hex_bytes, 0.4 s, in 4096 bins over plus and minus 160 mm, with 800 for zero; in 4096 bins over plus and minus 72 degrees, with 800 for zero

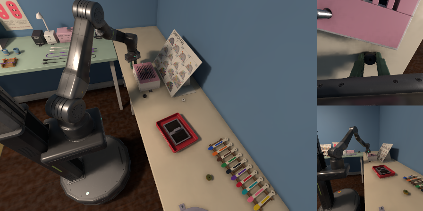R -150 734 968, 0 100 0, -77 0 -64, 24. Base. Camera 749, 5 78 62, 100 -7 0

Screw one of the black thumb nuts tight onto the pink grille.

80F7F86857FA804643FF0800800800
